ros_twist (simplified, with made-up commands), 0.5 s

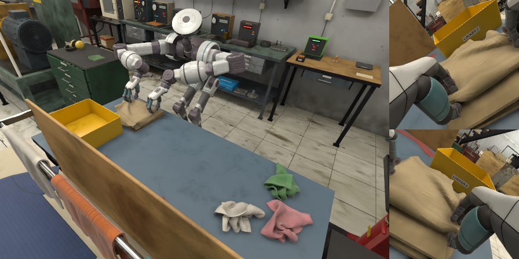R 775 -22 54, 14 1 -99, 99 5 14, 30, tips 22 37 151, 30 86 154, 6 88 153. L 767 199 55, 13 0 -99, -99 5 -13, 29, tips 22 -37 151, 30 -84 153, 6 -88 152. Base. Camera 1586 1126 825, -65 -45 -61, -60 80 5

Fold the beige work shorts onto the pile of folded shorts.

right_twist: {linear: {x: 0.008, y: 0.000, z: 0.001}, angular: {x: 0.00, y: 0.00, z: 0.00}}
right_gripper: {position: 0.000}
right_thumb: {thumb_x: 0.001, thumb_y: 0.025, thumb_z: -0.005}
right_index: {index_x: 0.000, index_y: -0.021, index_z: -0.006}
right_middle: {middle_x: 0.000, middle_y: -0.019, middle_z: -0.002}
left_twist: {linear: {x: 0.009, y: 0.001, z: 0.001}, angular: {x: 0.00, y: 0.00, z: 0.00}}
left_gripper: {position: 0.000}
left_thumb: {thumb_x: 0.001, thumb_y: -0.024, thumb_z: -0.007}
left_index: {index_x: 0.000, index_y: 0.022, index_z: -0.004}
left_middle: {middle_x: 0.000, middle_y: 0.019, middle_z: -0.002}
cmd_vel: {linear: {x: 0.000, y: 0.000}, angular: {z: 0.000}}
